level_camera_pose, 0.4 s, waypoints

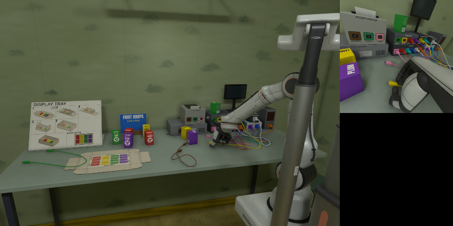R 293 572 1260, -33 91 25, 50 -6 86, 8, tips 25 46 154, 25 89 156, 9 62 105, -14 57 94, -30 55 85. Base. Camera 1391, 0 27 96, 100 -1 0
R573643565467591525550494586008t500500500i500500500m500500500r500500500l500500500 B500500500

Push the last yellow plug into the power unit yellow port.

R573644565466591524547494588009t499500501
